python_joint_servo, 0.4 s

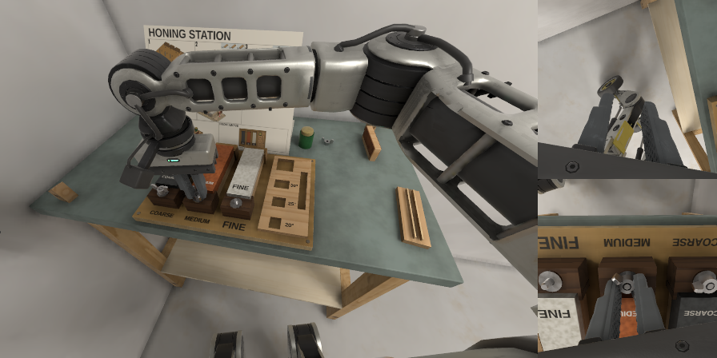R joints 94 -6 -91 82 -85 89 90, 372 116 73, 0 0 -100, 4 100 0, 15. L joints 128 99 -107 129 -81 109 -106, 270 389 131, 0 0 -100, 67 -75 0, 30. Torso joints 391. Base. Head -5 48. Camera 118 -7 382, 66 -6 -75, -9 -100 0
right.servo_j([1.646, -0.107, -1.594, 1.433, -1.492, 1.552, 1.578])
right.gripper.move(0.015)
left.servo_j([2.232, 1.731, -1.872, 2.259, -1.416, 1.903, -1.842])
left.gripper.move(0.030)
torso.move(0.391)
base.move(0.000, 0.000, 0.000)
head.move(-0.087, 0.843)

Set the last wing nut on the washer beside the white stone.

right.servo_j([1.646, -0.107, -1.594, 1.431, -1.492, 1.552, 1.592])
right.gripper.move(0.030)
